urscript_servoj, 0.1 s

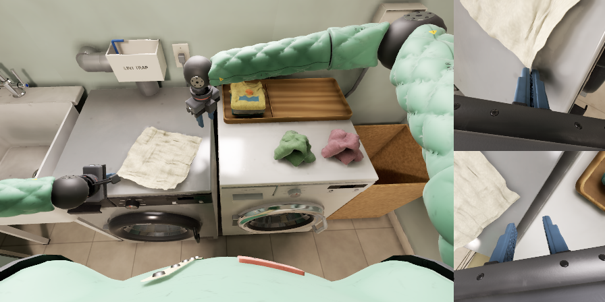R joints 84 21 -103 106 -102 77 40, 664 81 131, 3 -2 -100, 73 -68 4, 40. L joints 73 84 -125 135 0 -51 4, 484 420 26, 61 0 -79, -79 0 -61, 2. Torso joints 827. Base. Head 0 56. Camera 133 6 723, 55 0 -83, 0 -100 0
servoj([1.4687, 0.3650, -1.8052, 1.8502, -1.7851, 1.3490, 0.7000]) # right
rq_move(162) # right
servoj([1.2725, 1.4594, -2.1751, 2.3595, 0.0018, -0.8830, 0.0639]) # left
rq_move(251) # left
set_torso([0.827])
set_base([0.000, 0.000, 0.0000])
set_head([0.0012, 0.9769])

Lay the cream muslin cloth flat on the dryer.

servoj([1.4602, 0.3714, -1.7905, 1.8349, -1.7497, 1.3501, 0.7042]) # right
servoj([1.2718, 1.4597, -2.1752, 2.3595, -0.0012, -0.8827, 0.0657]) # left
rq_move(255) # left
set_base([0.000, 0.000, -0.0003])
